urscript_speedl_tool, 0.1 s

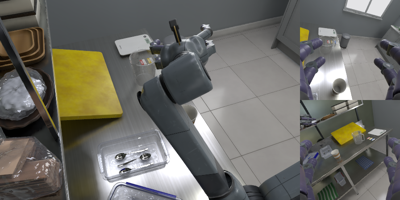R 692 458 813, -97 15 17, 21 29 94, 151, tips 22 -87 176, 22 87 176, -22 87 176, -22 -87 176. L 77 400 603, 5 33 94, 96 -29 4, 117, tips 22 70 176, 22 -66 176, -22 -66 176, -22 66 176. Camera 874, -2 72 69, 100 3 0

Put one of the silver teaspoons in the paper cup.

speedl(in_tool([0.000, 0.000, 0.000, 0.00, 0.00, 0.00]), a=5) # right
rq_move(0) # right
set_thumb([0.000, 0.000, 0.000]) # right
set_index([0.000, 0.000, 0.000]) # right
set_middle([0.000, 0.000, 0.000]) # right
set_ring([0.000, 0.000, 0.000]) # right
speedl(in_tool([-0.131, -0.161, 0.038, 0.35, -0.52, -0.81]), a=5) # left
rq_move(84) # left
set_thumb([0.000, -0.023, 0.000]) # left
set_index([0.000, 0.034, -0.001]) # left
set_middle([0.000, 0.034, -0.001]) # left
set_ring([0.000, -0.034, -0.001]) # left
